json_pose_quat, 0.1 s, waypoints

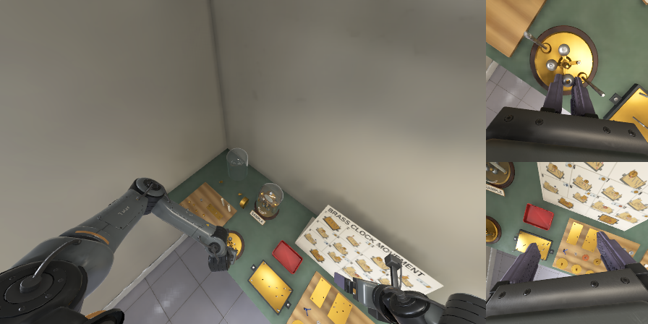R 404 -248 347, 24 9 -97, 35 -94 0, 94. L 285 164 79, 28 9 -96, 31 -95 0, 18. Base. Camera 221 40 967, 49 32 -81, 55 -84 0
{"right": {"position": [0.404, -0.248, 0.347], "rotation": [0.024, -0.976, -0.174, -0.129], "gripper": 0.094}, "left": {"position": [0.285, 0.164, 0.079], "rotation": [0.025, -0.977, -0.155, -0.145], "gripper": 0.018}, "base": [0.000, 0.000, 0.000]}

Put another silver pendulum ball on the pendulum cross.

{"right": {"position": [0.404, -0.249, 0.347]}, "left": {"position": [0.284, 0.163, 0.070], "gripper": 0.000}}
